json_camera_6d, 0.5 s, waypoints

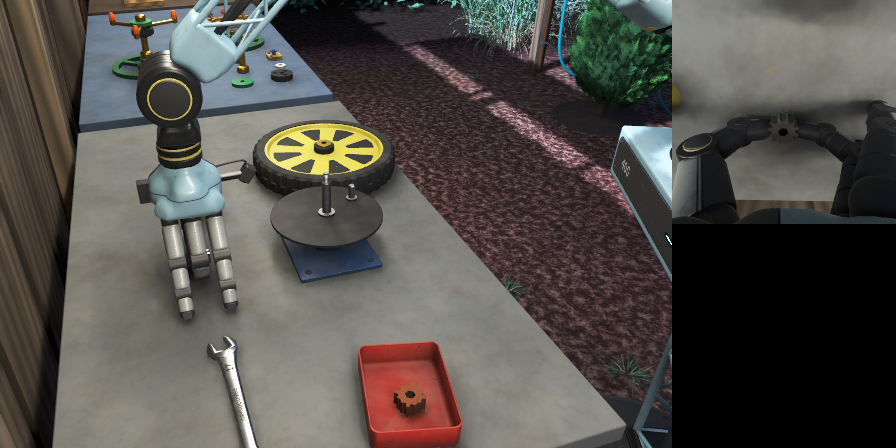R -212 59 927, 1 85 53, 32 50 -80, 28, tips 0 -28 157, 30 112 167, 0 24 159, -30 112 168. Camera 563, 0 -84 -54
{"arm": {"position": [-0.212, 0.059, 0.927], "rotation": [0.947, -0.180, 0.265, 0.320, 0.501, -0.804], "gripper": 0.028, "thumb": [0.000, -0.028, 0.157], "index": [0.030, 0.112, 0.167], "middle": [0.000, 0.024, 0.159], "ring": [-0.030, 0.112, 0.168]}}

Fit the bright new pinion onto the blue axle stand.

{"arm": {"position": [-0.176, -0.012, 0.900], "rotation": [0.899, -0.240, 0.366, 0.438, 0.487, -0.756], "gripper": 0.013, "thumb": [0.000, -0.013, 0.150], "index": [0.030, 0.100, 0.175], "middle": [0.000, 0.000, 0.147], "ring": [-0.030, 0.107, 0.170]}}
